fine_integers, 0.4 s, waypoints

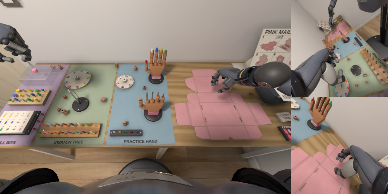R 472 -335 151, 5 -7 -100, 98 19 4, 25, tips 14 27 124, 24 67 125, 6 67 125, -10 40 66, -22 39 60. L 439 409 323, 0 0 -100, -9 100 0, 14, tips 17 -26 106, 17 -68 108, 7 -44 74, -10 -40 66, -21 -39 60. Base. Head 0 56. Camera 121 -1 590, 56 0 -83, 0 -100 0
47159,-33451,15115,19488,23510,-300,2524,1443,2667,12420,2396,6687,12546,610,6696,12506,-982,3992,6603,-2169,3902,5953,43941,40877,32334,-1375,31348,-40,1444,1720,-2614,10617,1718,-6764,10755,662,-4354,7408,-984,-3998,6578,-2115,-3894,5959,0,0,0,-18,9781

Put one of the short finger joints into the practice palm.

50296,-47321,12552,15729,25847,-642,2547,1455,2643,12421,2393,6651,12544,606,6660,12502,-982,3983,6602,-2150,3912,5920,44005,40938,32344,-1376,31348,-40,1452,1714,-2661,10615,1715,-6765,10750,662,-4357,7420,-989,-3995,6565,-2089,-3888,5967,1,0,-1,-15,9776
